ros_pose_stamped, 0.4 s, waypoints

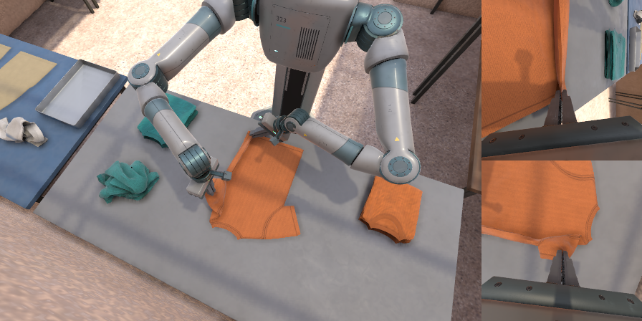R 680 -107 105, 2 2 -100, 100 0 2, 3. L 361 -69 27, -1 -64 -77, 0 -77 64, 4. Base. Camera 863 145 979, -35 -21 -91, -39 92 -6
right_pose: {position: {x: 0.6799, y: -0.1071, z: 0.1053}, orientation: {x: 0.706, y: 0.708, z: 0.014, w: 0.003}}
right_gripper: {position: 0.0031}
left_pose: {position: {x: 0.3606, y: -0.0686, z: 0.0271}, orientation: {x: 0.939, y: -0.002, z: -0.002, w: 0.343}}
left_gripper: {position: 0.0039}
base: {forward: 0.0000, left: 0.0000, turn_left: 0.000}

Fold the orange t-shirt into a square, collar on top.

right_pose: {position: {x: 0.6814, y: -0.1087, z: 0.1050}, orientation: {x: 0.706, y: 0.708, z: 0.003, w: 0.028}}
right_gripper: {position: 0.0004}
left_pose: {position: {x: 0.3604, y: -0.0688, z: 0.0268}, orientation: {x: 0.939, y: -0.002, z: -0.003, w: 0.344}}
left_gripper: {position: 0.0000}
